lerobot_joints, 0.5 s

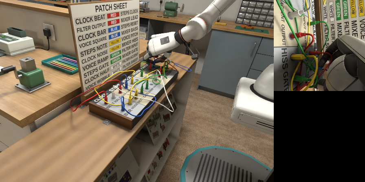R joints -2 7 139 5 -20 -47, 600 -8 60, 40 -46 -79, 77 64 1, 0, tips 22 54 153, 26 76 155, 9 64 89, -14 61 79, -31 60 72. Torso joints 459. Base. Camera 245 830 421, 40 -76 -51, -87 -50 6
{"j1.pos": -1.7, "j2.pos": 7.0, "j3.pos": 138.6, "j4.pos": 5.4, "j5.pos": -19.7, "j6.pos": -46.6, "grip.pos": 0, "thumb_x.pos": 21.6, "thumb_y.pos": 53.7, "thumb_z.pos": 153.4, "index_x.pos": 26.5, "index_y.pos": 76.2, "index_z.pos": 155.2, "middle_x.pos": 9.0, "middle_y.pos": 63.7, "middle_z.pos": 89.3, "ring_x.pos": -14.1, "ring_y.pos": 61.2, "ring_z.pos": 79.3, "little_x.pos": -31.2, "little_y.pos": 59.7, "little_z.pos": 72.0, "t1.pos": 459.0, "forward.pos": 0.0, "left.pos": 0.0, "turn_left.pos": 0.0}

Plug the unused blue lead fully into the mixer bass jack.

{"j1.pos": -1.5, "j2.pos": 6.8, "j3.pos": 138.9, "j4.pos": 5.5, "j5.pos": -19.4, "j6.pos": -47.1, "grip.pos": 4, "thumb_x.pos": 24.4, "thumb_y.pos": 45.7, "thumb_z.pos": 154.8, "index_x.pos": 24.8, "index_y.pos": 87.4, "index_z.pos": 156.2, "middle_x.pos": 8.9, "middle_y.pos": 61.7, "middle_z.pos": 103.9, "ring_x.pos": -14.1, "ring_y.pos": 56.5, "ring_z.pos": 91.2, "little_x.pos": -29.7, "little_y.pos": 56.6, "little_z.pos": 79.6, "t1.pos": 458.9, "forward.pos": 0.0, "left.pos": 0.1, "turn_left.pos": 0.0}
